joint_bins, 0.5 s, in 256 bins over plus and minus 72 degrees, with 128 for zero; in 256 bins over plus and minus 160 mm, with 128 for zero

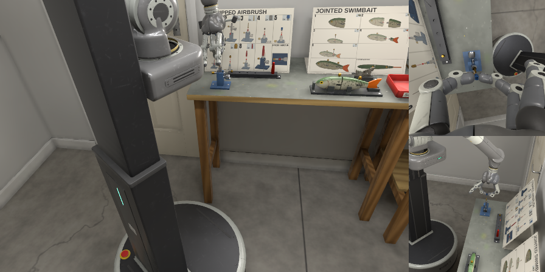R joints 6 53 47 108 -78 66 -150, 508 209 972, 0 -20 -98, -89 -44 9, 6, tips 0 -16 158, 30 108 170, 0 13 160, -30 107 169. Torso joints 907. Base. Camera -343 -645 1471, 51 60 -62, 73 -68 -7

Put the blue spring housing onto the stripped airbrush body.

125 131 125 126 127 128 130 0 128 128 128 128 128 128 128 128 128 128 128 128 128 128 128 128
